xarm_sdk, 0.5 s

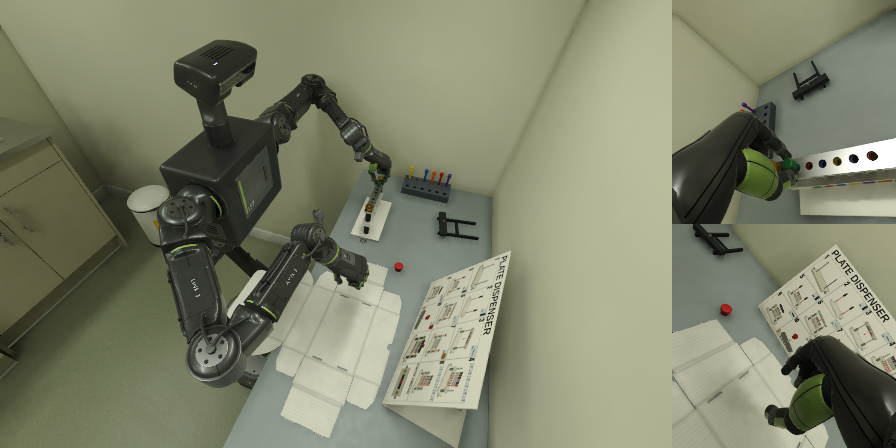R 414 -105 172, 0 0 -100, 94 33 0, 28, tips 15 17 124, 15 76 125, 6 43 74, -10 40 66, -21 39 59. L 385 369 157, 4 2 -100, -95 -32 -5, 3, tips 16 -34 124, 16 -59 126, 6 -45 63, -10 -43 56, -22 -42 51. Base. Camera 524 -580 897, -22 66 -72, 95 32 1
right.set_servo_cartesian([413.9, -104.5, 172.1, -179.9, 0.0, 109.6])
right.set_gripper_position(245)
right.move_thumb(15.2, 17.1, 124.4)
right.move_index(14.8, 76.2, 125.3)
right.move_middle(6.2, 43.3, 73.9)
right.move_ring(-9.7, 39.9, 65.8)
right.move_little(-21.2, 38.6, 59.4)
left.set_servo_cartesian([384.7, 368.8, 157.2, -177.3, 0.1, -71.1])
left.set_gripper_position(27)
left.move_thumb(16.2, -33.8, 123.8)
left.move_index(16.3, -58.8, 125.6)
left.move_middle(6.4, -44.9, 62.6)
left.move_ring(-10.2, -42.6, 56.1)
left.move_little(-22.0, -42.3, 50.8)
base.move(0.0, 0.0, 0.0)

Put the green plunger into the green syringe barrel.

right.set_servo_cartesian([414.1, -104.3, 172.0, -179.8, -0.1, 109.6])
right.set_gripper_position(243)
right.move_thumb(15.0, 16.3, 124.4)
right.move_index(14.5, 76.7, 125.3)
right.move_middle(6.2, 43.3, 74.1)
right.move_ring(-9.7, 39.8, 65.8)
right.move_little(-20.8, 38.7, 58.8)
left.set_servo_cartesian([384.9, 368.8, 162.6, -177.4, 0.2, -71.1])
left.set_gripper_position(92)
left.move_thumb(16.0, -27.0, 124.0)
left.move_index(16.0, -65.5, 125.7)
left.move_middle(6.3, -44.9, 63.4)
left.move_ring(-10.2, -42.2, 57.1)
left.move_little(-21.7, -42.4, 50.6)
base.move(0.0, -0.1, 0.0)
